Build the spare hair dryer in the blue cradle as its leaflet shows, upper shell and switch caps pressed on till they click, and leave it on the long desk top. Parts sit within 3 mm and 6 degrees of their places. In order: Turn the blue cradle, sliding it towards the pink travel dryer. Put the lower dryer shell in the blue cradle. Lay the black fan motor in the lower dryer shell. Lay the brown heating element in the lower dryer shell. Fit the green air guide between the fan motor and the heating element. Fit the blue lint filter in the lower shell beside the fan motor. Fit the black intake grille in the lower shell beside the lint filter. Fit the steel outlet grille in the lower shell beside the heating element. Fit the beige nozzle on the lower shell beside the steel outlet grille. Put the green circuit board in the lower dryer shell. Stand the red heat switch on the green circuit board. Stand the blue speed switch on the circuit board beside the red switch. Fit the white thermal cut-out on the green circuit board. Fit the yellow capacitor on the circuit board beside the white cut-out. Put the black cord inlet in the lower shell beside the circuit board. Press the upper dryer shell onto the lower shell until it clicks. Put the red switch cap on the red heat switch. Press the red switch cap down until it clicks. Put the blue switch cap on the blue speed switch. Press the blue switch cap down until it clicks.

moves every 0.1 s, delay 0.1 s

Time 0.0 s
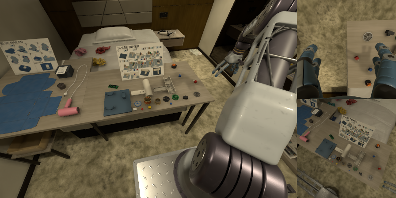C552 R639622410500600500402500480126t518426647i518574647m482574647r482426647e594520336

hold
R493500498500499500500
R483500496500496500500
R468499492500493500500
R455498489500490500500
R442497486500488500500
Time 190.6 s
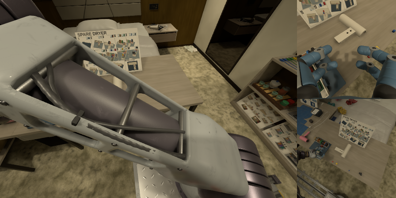C552 R413604332539566564586500448046t519465636i518527631m482526631r482475631e462505274

R530499503486518510500t500509495i500495500m500495500r500505500
R529498503487519510500t500507498i500496500
R530499502487519511500t500506500
R530500502488518512500t500505500
R531499502489518513500t500503499i500499499r500501499
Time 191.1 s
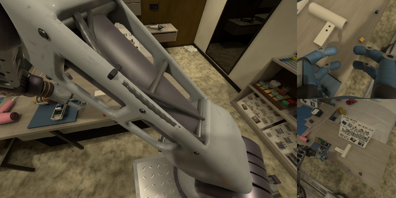C552 R428604333540585533564500423029t519476631i518521631m482521631r482479631e475494283

R530499502490518514500t500504498i500495498m500494498r500506498
R530502503491518515500t500502500i500499500m500499500r500500499
R531505502492518515500t500502500i500497499m500497499r500503499
R531513502493518515500t500500501i500502501m500502501r500497501
R531520501494518516500
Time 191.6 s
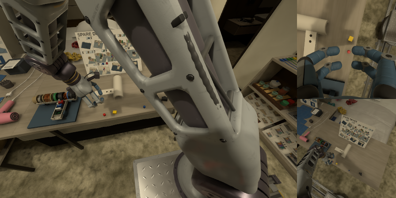C552 R444607333522597509536501407023t519480630i518518630m482518630r482482629e491484289

R530528502495518516500m500502501
R529532501496517516500
R525535501497514513500m500501500
R520533500498511510500
R513527500499508507500
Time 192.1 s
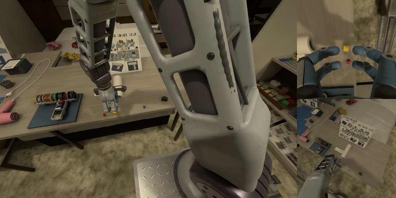C552 R457623334498600499509500400025t519479631i518520631m482520631r482480630e499483297

R509519500500505505500
R505511500500502503500
hold
hold
R500500500
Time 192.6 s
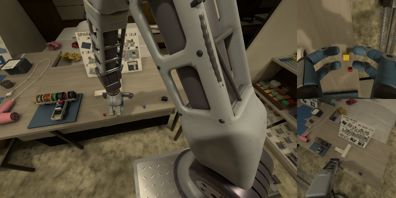C552 R459628334493600500504500400025t519479631i518520631m482520631r482480630e499484300

hold
R499503500500501500500
R498505500
R498509501
R498511501
R499512501
R499511500
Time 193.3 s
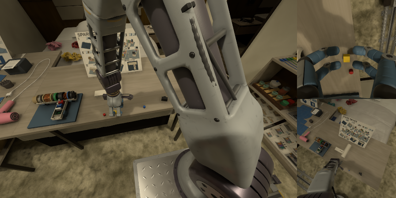C552 R458633334493600500503500400025t519479631i518520631m482520631r482480630e496487302

R500510500
R500508500t500502500i500499500m500499500r500501500
R500506500t500505500i500495500m500495500r500504500
R500504500t500505500r500505500
Rt500504500i500495500m500495500r500505500
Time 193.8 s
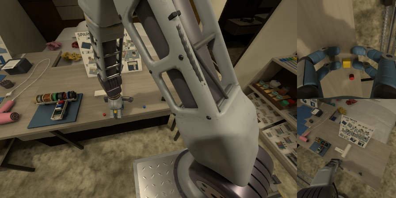C552 R458637334493600500503500400020t519482631i518518631m482518631r482482630e494490304

R500500500500501500500t500503500i500495500m500495500r500505500
Rt500503500i500495500m500495500r500505500
Rt500503500i500496500m500500499r500499500
Rt500504500i500497500m500500499r500499500
R500501500t500499499i500499499m500497498r500503498
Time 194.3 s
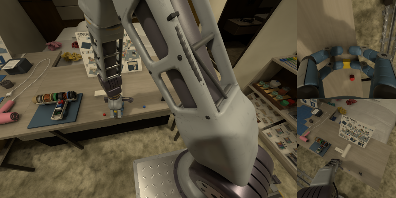C552 R458637334493600500502500400008t519487631i518511631m482515631r482485631e494490304

Rt500501498i500495497m500492497r500508497
Rt500504496i500490494m500487494r500513494
Rt500508495i500487492m500484491r500516491
Rt500505497i500492495m500485492r500515492
Ri500496498m500486493r500514493
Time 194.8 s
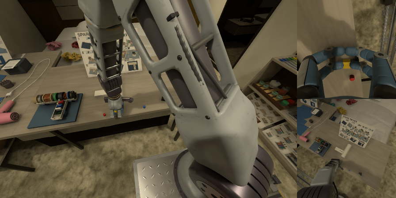C552 R458637334493600500502500400000t519491628i518504626m482514630r482486630e494490304

Rt500498501i500502501m500492496r500508496
R500500500t500496502i500505503m500496499r500504499
R500495500
R499487500500499500500t500501500i500499500m500492496r500508496
R495476499500497498500t500501500i500499500m500493497r500507497
R490466499501494494500t500502499i500498498m500492496r500508496
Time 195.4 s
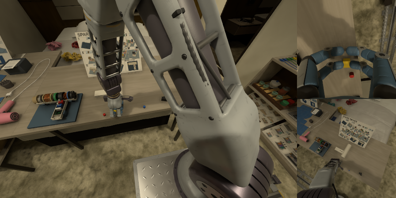C552 R458632334494600500504500400001t519489629i518506628m482514631r482486631e496487301

R479467499502488489500i500499499
R469475498502481484500t500501499i500498498m500491495r500509495
R463484497504478481500t500502499i500498499m500490495r500510495
R461489496506477481500i500497498m500489494r500511494
R461492496508477481500t500502499i500497498
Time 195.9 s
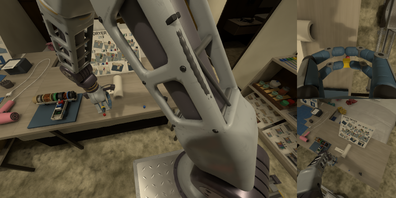C552 R443620333520598508536500407000t519491628i518504627m482514631r482486631e486489293

R461493496509477482500t500502499i500496498m500487493r500513493
R461493496511477483500t500499501i500501501m500492496r500508496
R462493495512476484500t500496502i500505503m500496498r500504498
R462493495514476485500
R463493495515477487500t500500499i500500499m500492496r500508496
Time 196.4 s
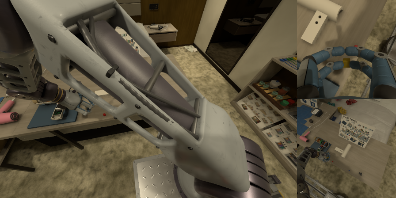C552 R423615331538584539571500430003t519488629i518507628m482514631r482486631e468502282

R463494495516477488500t500506496i500492495m500486492r500514492
R463494495517476489500t500508495i500489493m500484490r500516490
R463495495518476491500t500506497i500492495
R464494495519476493500t500501500i500498499m500488493r500512493
R465494495520476494500t500497502i500504502m500494497r500506497
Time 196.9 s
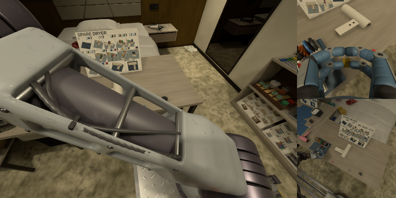C552 R406612330530562573592501462000t519491627i518504626m482514631r482486631e459510272

R465494495520476496500t500496503i500505503m500496498r500504498
R465495496520476498500
R466495496520477499500t500501500i500499500m500492496r500508496
R469503497519479500500t500506496i500492495m500487492r500514492
R474512498516481501500t500507495i500489493m500484490r500516490
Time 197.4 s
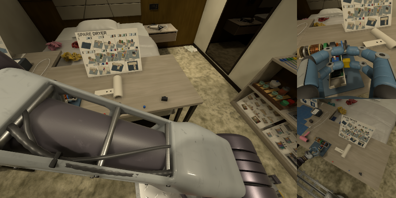C552 R386608328497530595600501503002t519489629i518507628m482514631r482486631e453518263

R483521499510487501500t500505497i500492495
R493523499504494501500t500501500i500498499m500488493r500512493
R499517501501498501500t500497502i500503502m500494497r500506497
R501507501t500495502i500506503m500496498r500504498
Rt500496502
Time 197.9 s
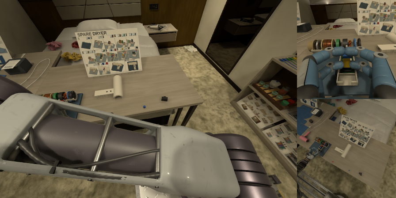C552 R380616328482518597598502518001t519489629i518506628m482514631r482486631e448528262

Rt500501500i500499500m500492496r500508496
Rt500506497i500492495m500486492r500514492
R500502500499501500500t500508495i500488493m500484490r500516490
R499504499497502501500i500491494
R499504499496502501500t500501500i500498499m500488494r500512494
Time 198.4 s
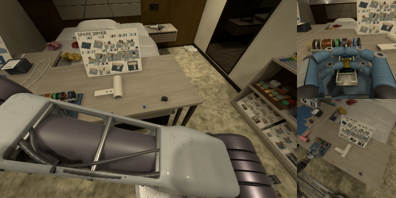C552 R380617328483520596598502517000t519491627i518503626m482514631r482486631e447528262

R500503500498501500500t500496502i500504502m500494497r500506497
R501503501t500495503i500506503m500496498r500504498
R501503501502500500500
R501503500505500500500t500501500i500499500m500492496r500508496
R500503499508500500500t500507496i500491495m500486492r500514492
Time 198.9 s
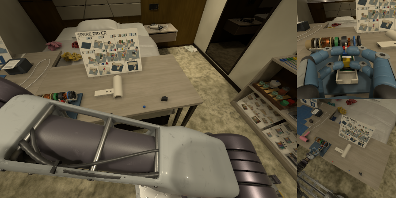C552 R380618328483520597599503516006t519487630i518508629m482514631r482486631e447529263

R500504498509500499500t500508495i500488493m500484490r500516490
R500504497508500499500i500491494
R500504498505500499500t500501500i500498499m500488493r500512494
Rt500496502i500504502m500494497r500506497
Rt500495503i500506503m500496498r500504499
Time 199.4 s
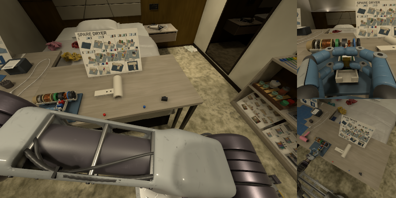C552 R380619327484508598599500516000t519491627i518504626m482514631r482486631e445536261

hold
Rt500501500i500499500m500492496r500508496
Rt500507496i500492495m500486492r500514492
Rt500509495i500488493m500484490r500516490
R500500500t500506496i500491494
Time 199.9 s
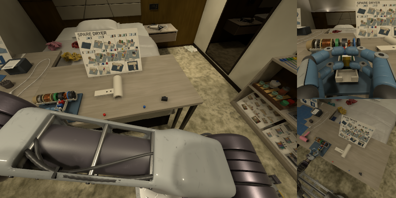C552 R380619327484508598599500517000t519491627i518504626m482514631r482486631e445536261

R500499500t500501500i500497499m500488493r500512493
R500498500t500496502i500504502m500494497r500506497
R500497501t500495502i500506503m500496498r500504498
R500496501
R500496500t500501500i500499500m500492496r500508496
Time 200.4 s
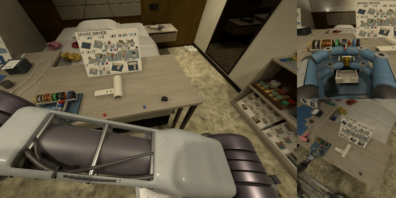C552 R380618327484508598599500517004t519488629i518507628m482514631r482486631e445535261

Rt500506497i500491495m500486492r500514492
Rt500508496i500488493m500484490r500516490
Ri500491494
Rt499501499i500498498m500488493r500512493
Rt499497502i500504502m500494497r500506497
R500500501497499501500t500495502i500506503m500496498r500504498
